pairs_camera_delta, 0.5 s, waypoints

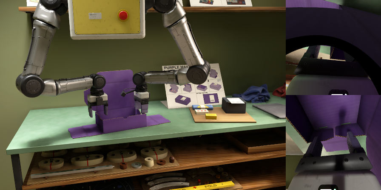R -8 78 1529, 1 97 24, -40 -21 89, 72. L -235 97 1436, 1 97 25, 91 -11 39, 70. Base. Camera 534, -1 -97 -25

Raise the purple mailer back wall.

R: position x=+2 y=+9 z=+2 rotation rx=+0.2 ry=+0.4 rz=-0.1 grip=-2 | L: position x=+3 y=+66 z=+15 rotation rx=+0.3 ry=+0.0 rz=-0.1 grip=-46 | base forward=+0 left=+0 turn_left=+0.0
